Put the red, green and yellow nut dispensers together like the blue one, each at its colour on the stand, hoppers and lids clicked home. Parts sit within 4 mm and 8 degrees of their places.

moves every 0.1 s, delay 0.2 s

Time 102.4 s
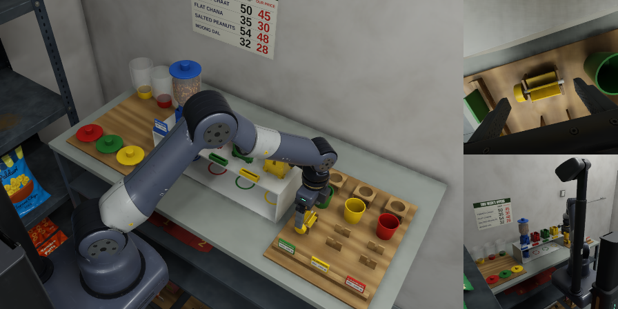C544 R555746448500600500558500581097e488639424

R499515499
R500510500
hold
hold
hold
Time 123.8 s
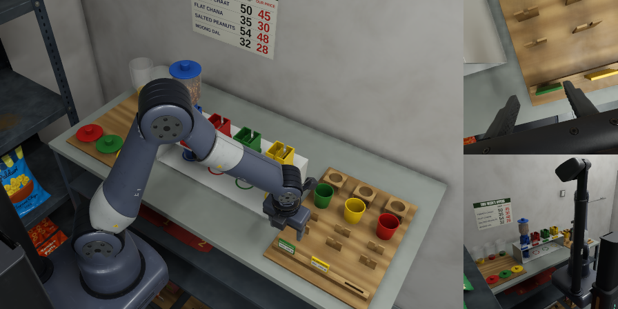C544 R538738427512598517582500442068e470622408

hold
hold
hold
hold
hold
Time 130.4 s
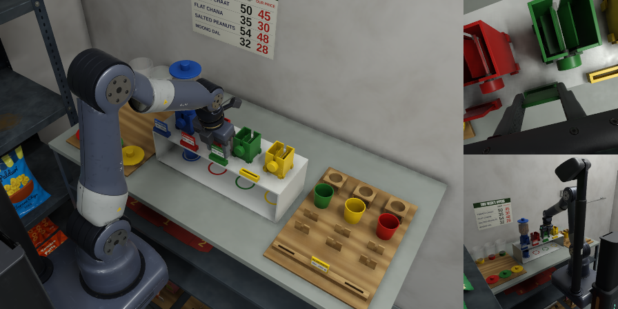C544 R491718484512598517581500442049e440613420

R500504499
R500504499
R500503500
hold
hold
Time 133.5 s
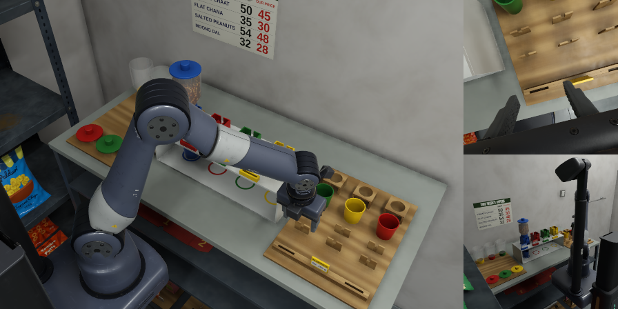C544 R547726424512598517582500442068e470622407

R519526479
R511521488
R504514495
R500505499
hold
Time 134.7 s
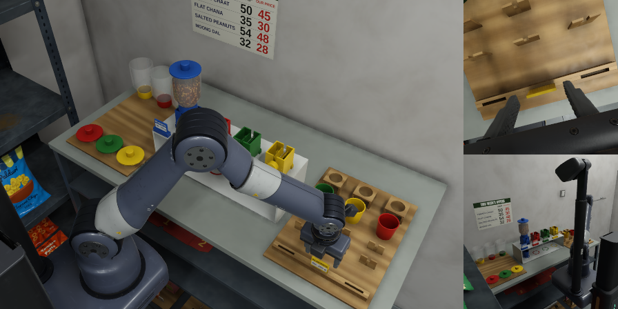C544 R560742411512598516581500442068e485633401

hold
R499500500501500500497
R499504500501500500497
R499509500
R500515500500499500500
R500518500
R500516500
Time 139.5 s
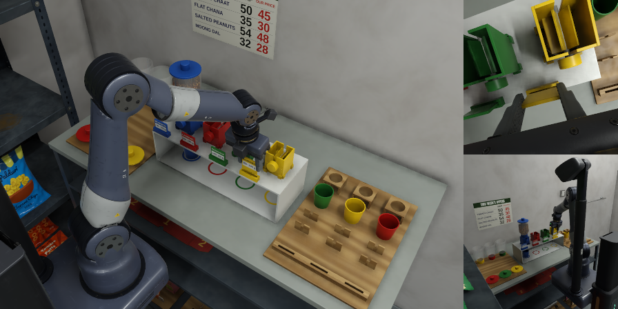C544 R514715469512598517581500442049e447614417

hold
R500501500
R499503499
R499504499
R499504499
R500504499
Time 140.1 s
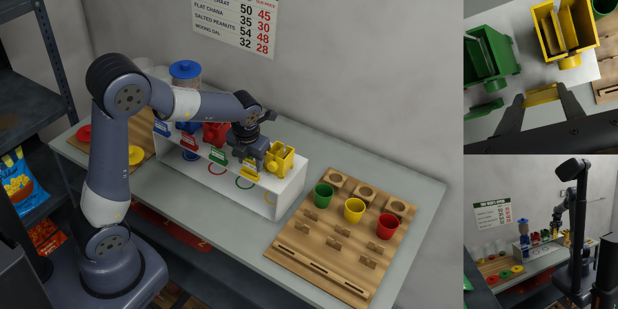C544 R514716469512598517581500442049e447614417

R500505499
R500505500
R500504500
R500504500
R500504500
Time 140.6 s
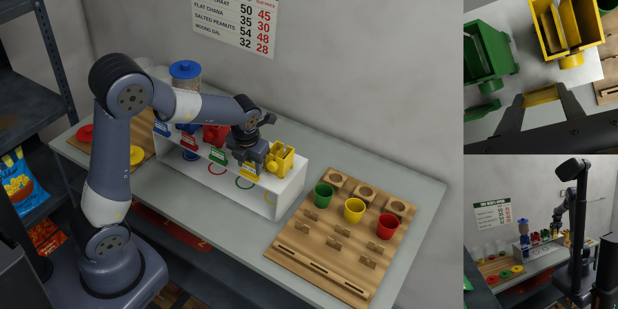C544 R514719469512598517581500442049e449614418

R500504500
hold
hold
R500500500
hold
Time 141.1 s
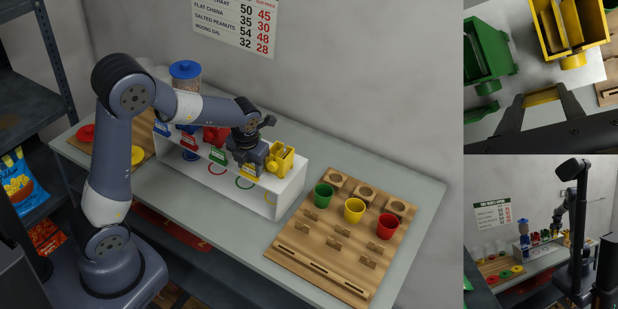C544 R514720469512598517582500442049e449615419

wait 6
R500500500500500500531
hold
hold
hold
hold
hold
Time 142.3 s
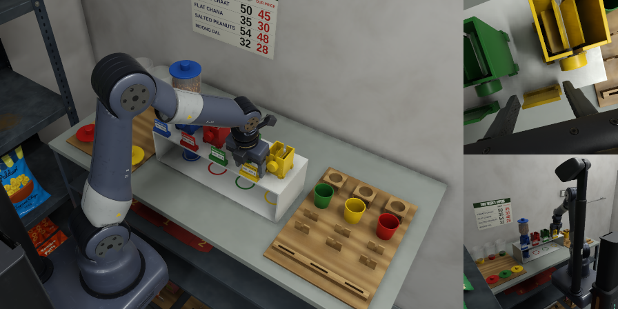C544 R514720469512598517582500442071e449615419

R500498499
R500491499
R501482499
R505474498501502500500
R511471496502504501500
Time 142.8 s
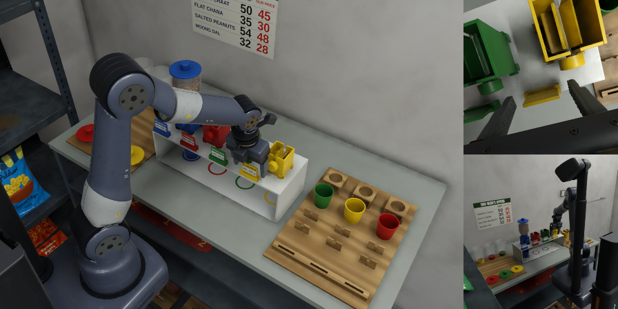C544 R514718469512598517582500442080e449615418

R519476493503508503500
R526482491505513505500
R526490492506516506500
R523495493507516506500
R521498494507517507500
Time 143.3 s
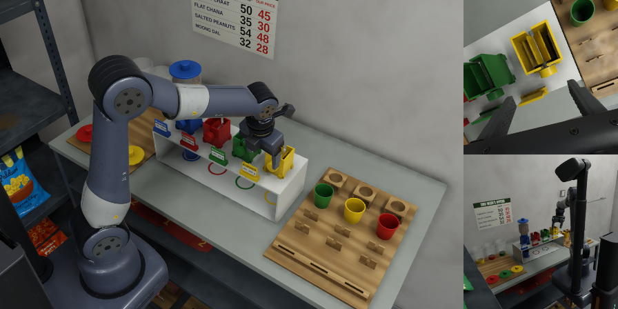C544 R523706466510597521572508431080e449614415

R519499495507517507500
R518500496507517507500
R517500495507516506500
R518501495507516506500
R518502495507517507500
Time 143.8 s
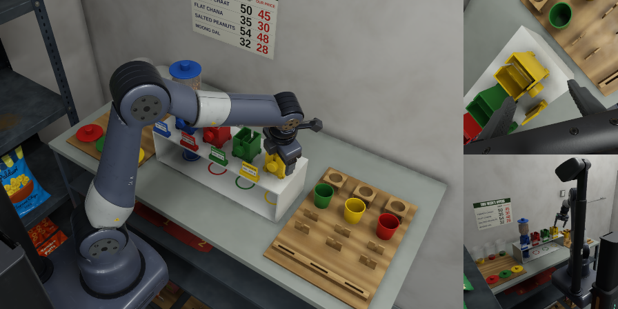C544 R534705463505595532545526415080e457617415

R518502496507517507500
R517502496507516507500
R518502496508516507500
R517503495508516507500
R517503495507516508500
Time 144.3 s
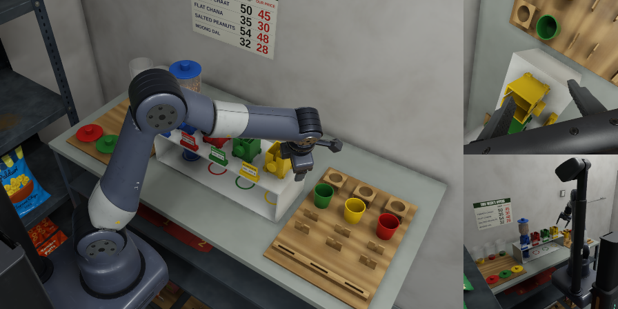C544 R544706460505590543513542410080e465620414

R517503496507516508500
R518504496508516508500
R518504495508516507500
R518504495507515507500
R518504496508515508500
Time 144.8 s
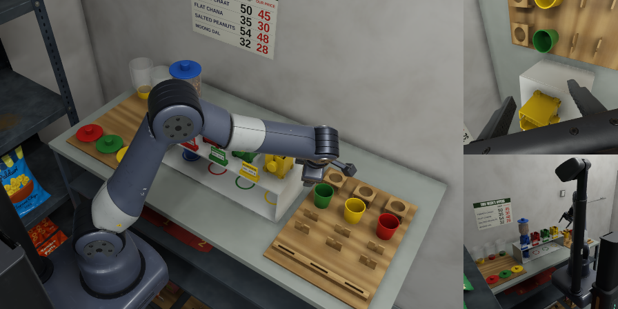C544 R554708458506584554479554418080e473624411

R518505496508515508500
R518505496508516508500
R517505495509516508500
R518505495509515508500
R518505495509515508500
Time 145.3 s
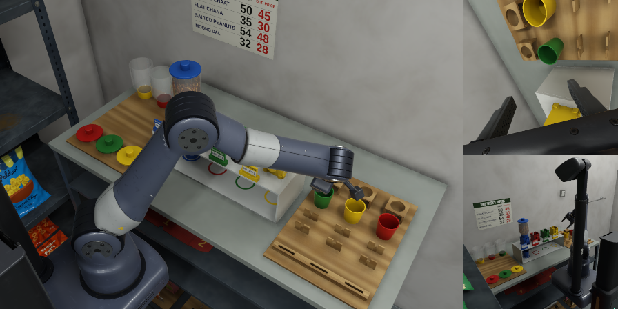C544 R564711456511576563449559437080e480629409

R518506496509515509500
R518506496509515509500
R518505495509514508500
R518506495510515508500
R518506495510515508500
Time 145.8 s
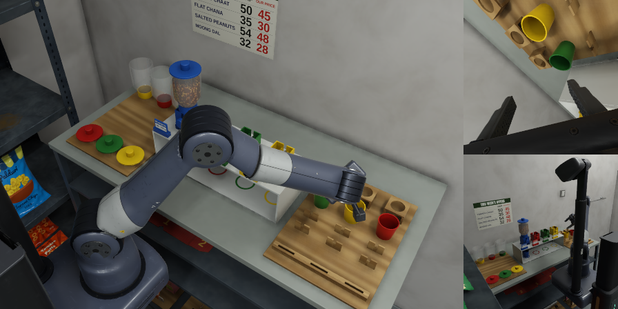C544 R574715453518567572426557465080e487635406

R518506496510514509500
R518506496510513508500
R519506495511514508500
R518506495511514508500
R518506495511513508500
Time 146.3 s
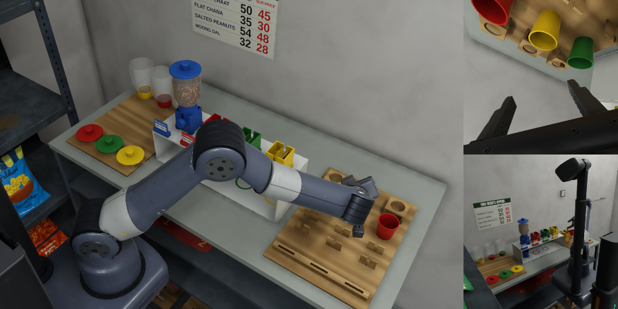C544 R584718450528556578412548497080e494641403

R518507495511513509500
R518507495511513509500
R518506495512513508500
R518507494512513507500
R519509494513513508500
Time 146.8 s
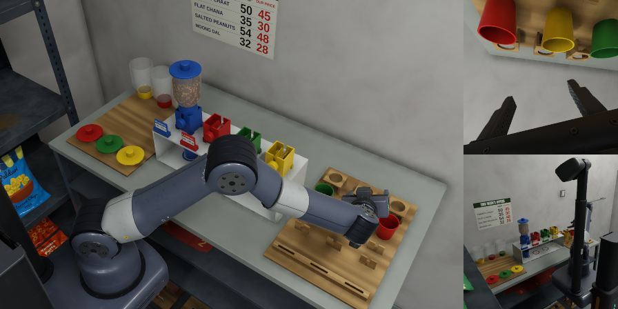C544 R594722448539545580409530528080e499649401

R521509494513512508500
R523512493512511507500
R526518492511510506500
R525523492509509505500
R517522495506505503500
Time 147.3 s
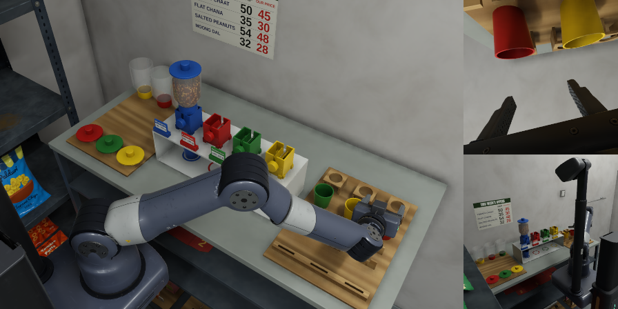C544 R606728444552533579415508552080e506659399

R507517497503502501500
R502509499
hold
hold
hold
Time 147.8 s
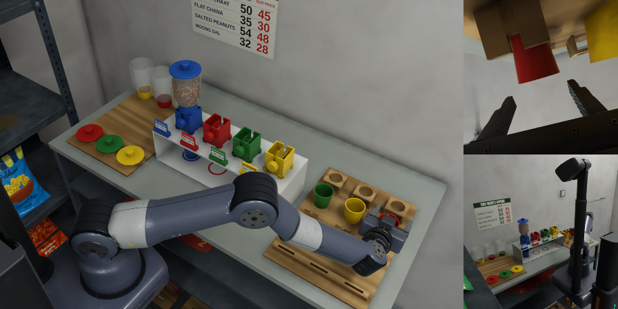C544 R613737442555529578419500558080e511671398

hold
hold
R498498500
hold
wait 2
R497504501
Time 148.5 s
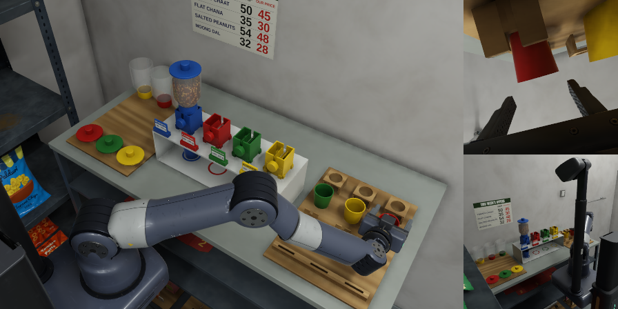C544 R613737442556529578419500558080e511671398

R496509502
R496514502
R497516501
R498516500500501501500
R498511500
R498505500
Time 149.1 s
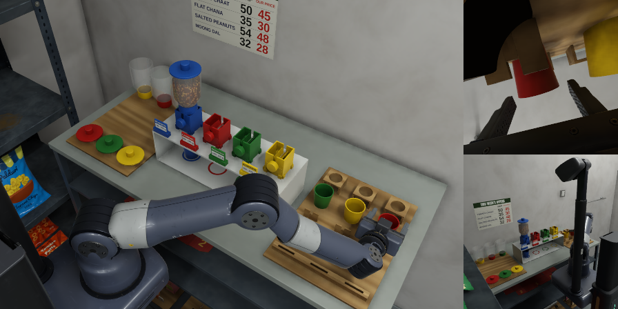C544 R612743443556529578419500558080e512674399

R499501500
hold
hold
R499499500500500500471
hold
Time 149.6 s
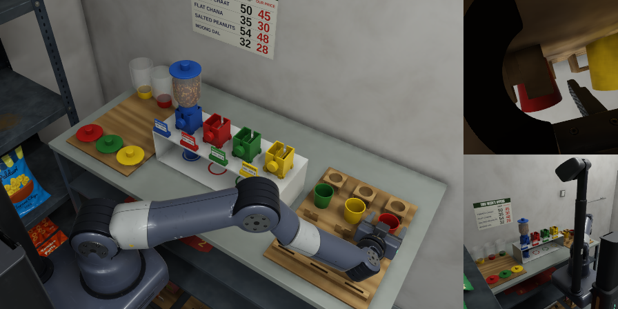C544 R612746443556530577419499559080e512676399

hold
hold
hold
hold
R499498500500500499494
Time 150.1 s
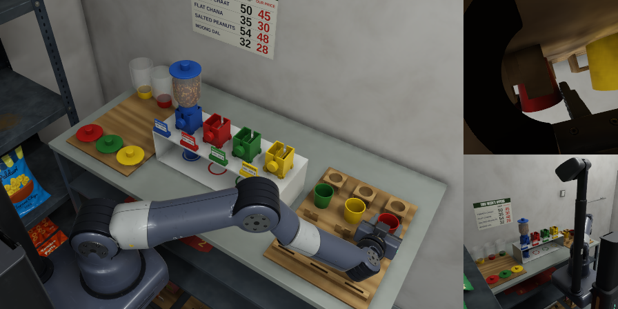C544 R612746443556530577419499559057e512676399

R499491500
R498483500
R493474499
R486469497
R472470494
R458473492
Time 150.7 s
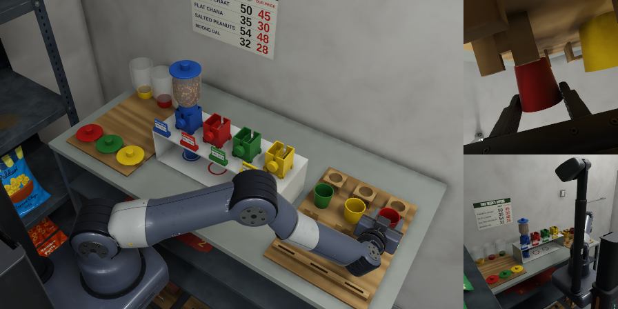C544 R610738442556529577419500559057e511670399

R449478491
R446483491
R445487493
R445489494
R443491496
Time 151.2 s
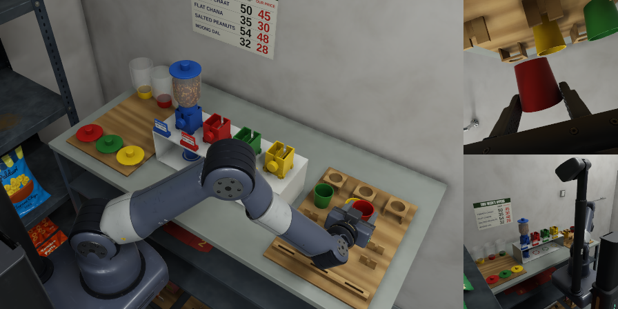C544 R586726438557529577419500559057e498647397

R445493497
R445495500
R443496502
R443499505
R445502507
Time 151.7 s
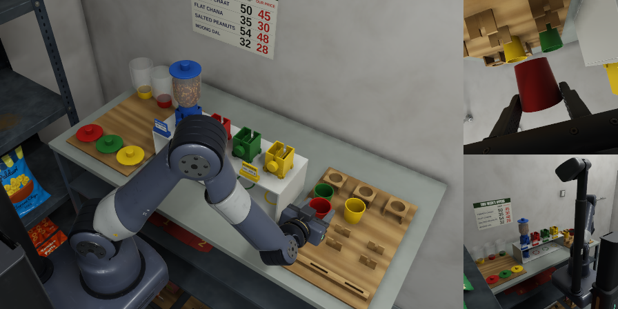C544 R556723437557529577419500559057e484632396

R446505511
R446508515
R449513520
R454517523500499500500
R458521527
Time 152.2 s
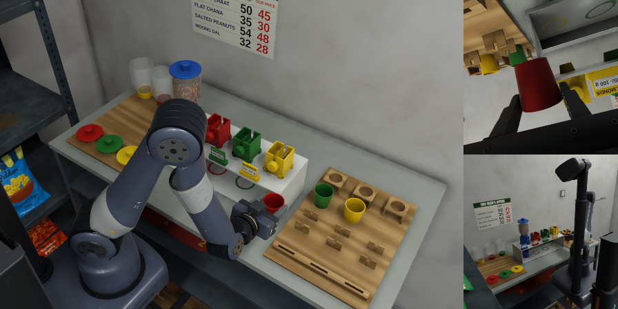C544 R527725443557529577419500559057e475625398

R464523530501499500500
R472523531
R480521528
R487515523
R494509516
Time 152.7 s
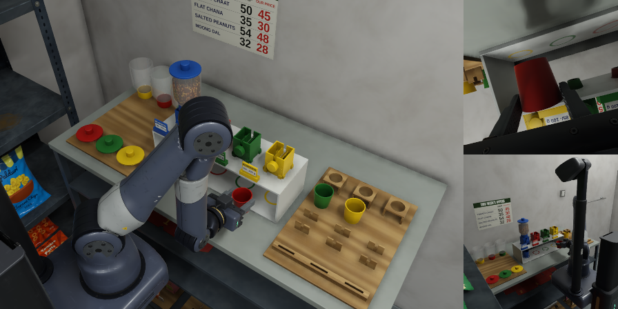C544 R508737458556529578419500558057e486635413

R498503508
hold
hold
hold
hold
hold
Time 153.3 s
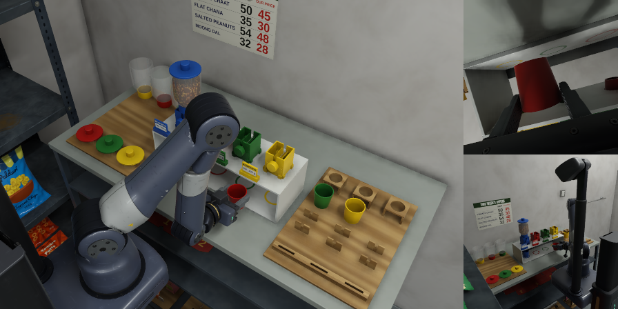C544 R506740464556529578419500558057e489641424

R501500499
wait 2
R499500500
hold
B500501500
B500509500
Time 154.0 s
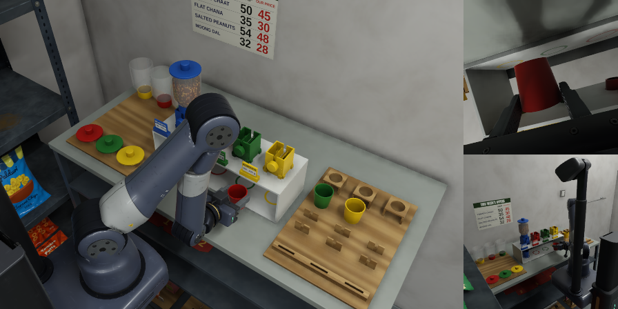C544 R506741464556529578419500558057e490641424

B500522500
B500538500
B499550500
B499555499
B500555499
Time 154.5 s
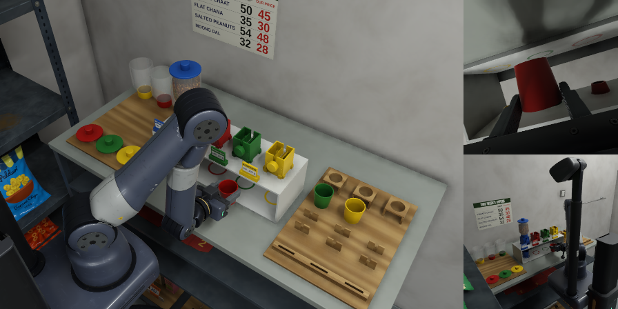C544 R497741471555529578419500558057e482641429

B500550500
B500540500
B500527500
hold
hold
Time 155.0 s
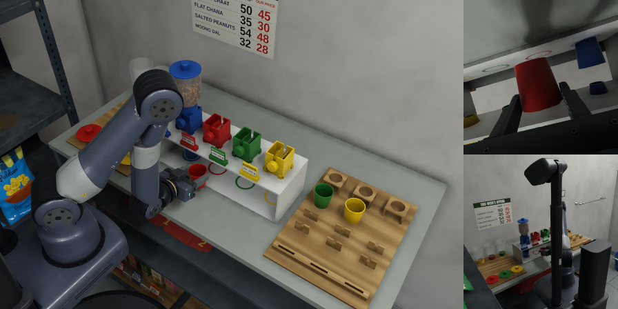C544 R475740486556529578419500558057e460641445

hold
hold
hold
hold
hold
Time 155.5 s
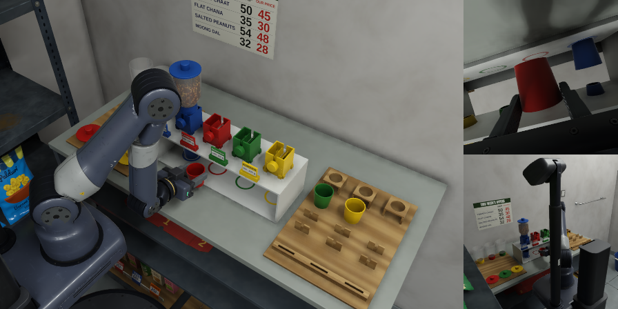C544 R474741487556529578419500558057e458641446

R503501504
R506502509
R510503515
R514503520
R519504525
R521505529
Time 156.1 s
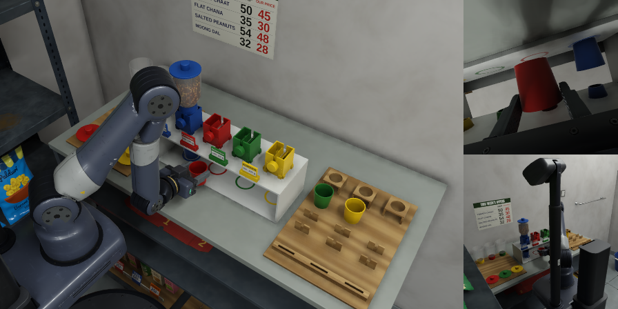C544 R477741490556529578419500558057e457641449

R520504529
R518503525
R513504518
R509506513
R504507506
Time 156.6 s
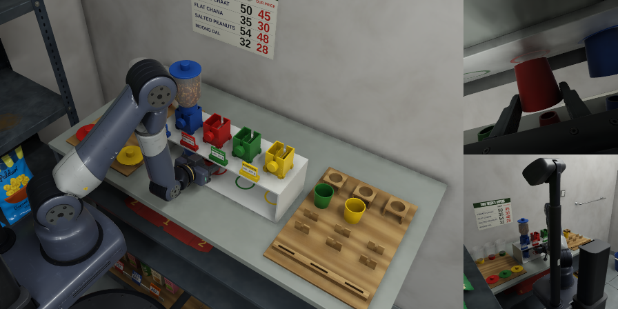C544 R487744505556529578419500558057e454642458

R501506502
R500503500
hold
hold
R500499500
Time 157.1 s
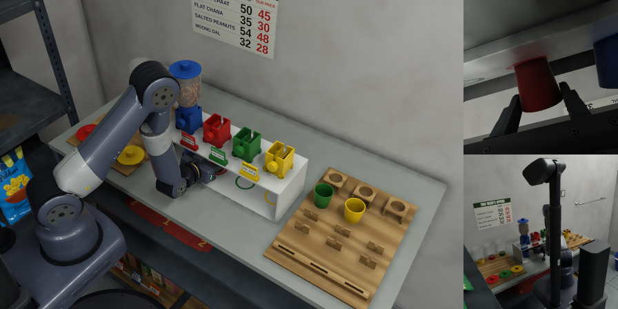C544 R490747509556529578419500558057e455645461

hold
hold
R499500499
R499500499500500500523
hold
hold
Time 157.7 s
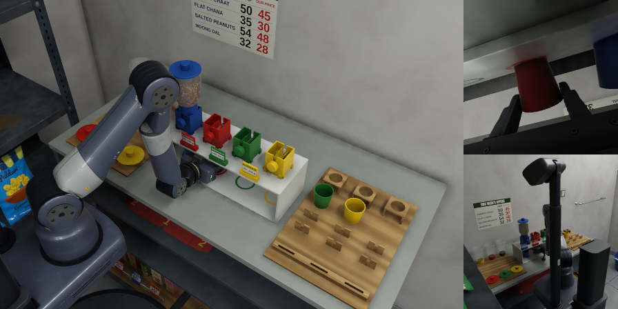C544 R490747509556529578419500558057e455645461

hold
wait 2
R500499499
R497499495
R492500488
R486501479
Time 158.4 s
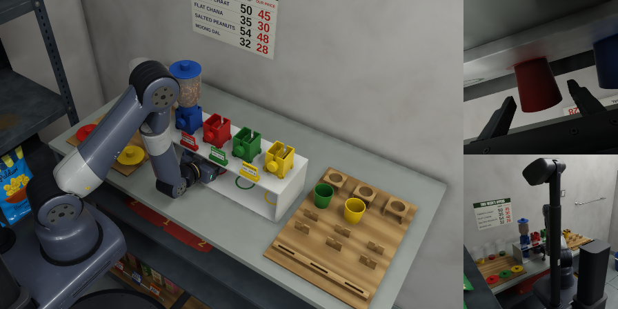C544 R490747509556529578419500558080e455645461

R482500472
R485498468
R494496466
R507492463
R517488458
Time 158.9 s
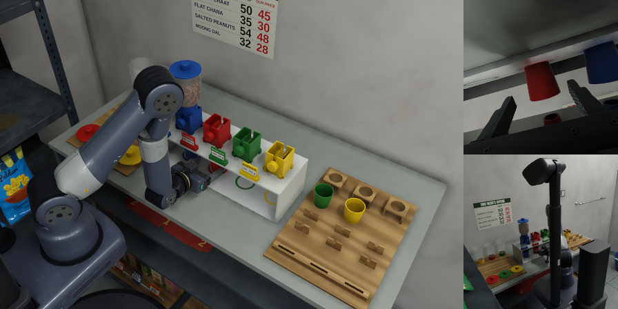C544 R483747497556529578419500558080e458645455

R523484456501501500500
R527482457501502500500
R530480460500502500500
R531479462499502500500
R532479465499503500500
